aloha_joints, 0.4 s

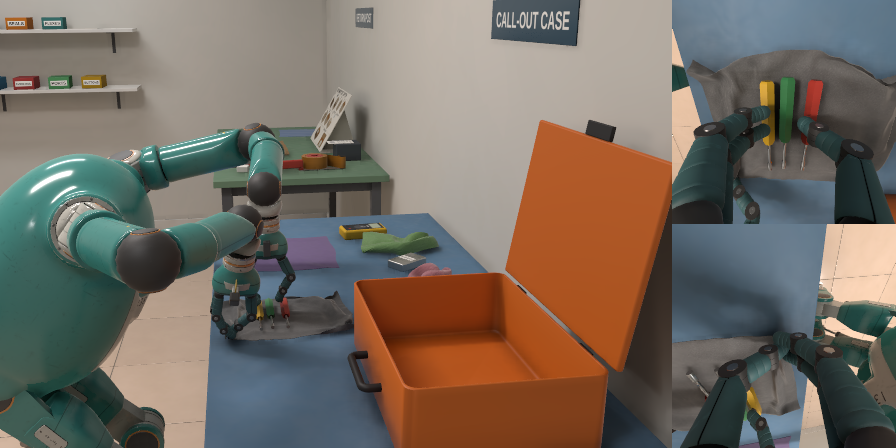R joints 84 96 -50 139 -72 77 66, 329 -223 824, -14 20 -97, -99 0 14, 0, tips 0 -3 145, 12 -4 144, -12 4 147. L joints 133 29 -86 97 -77 79 95, 410 -95 841, 0 0 -100, 100 -1 0, 30, tips 0 24 146, 12 -23 146, -12 -23 147. Torso joints 342. Base. Camera 346 -1591 1419, 13 95 -27, 99 -14 -1
[2.321, 0.500, -1.507, 1.699, -1.343, 1.386, 1.654, 0.24, 0.000, 0.024, 0.146, 0.012, -0.023, 0.146, -0.012, -0.023, 0.147, 1.464, 1.669, -0.871, 2.432, -1.260, 1.352, 1.153, 0.00, 0.000, -0.003, 0.145, 0.012, -0.004, 0.144, -0.012, 0.004, 0.147, 0.342, 0.000, 0.000, 0.000]

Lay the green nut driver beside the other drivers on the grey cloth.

[2.341, 0.517, -1.486, 1.704, -1.318, 1.406, 1.655, 0.23, 0.000, 0.023, 0.146, 0.012, -0.023, 0.146, -0.012, -0.023, 0.147, 1.464, 1.669, -0.871, 2.432, -1.259, 1.352, 1.152, 0.00, 0.000, 0.021, 0.130, 0.012, -0.017, 0.136, -0.012, -0.018, 0.135, 0.342, 0.000, 0.000, 0.000]
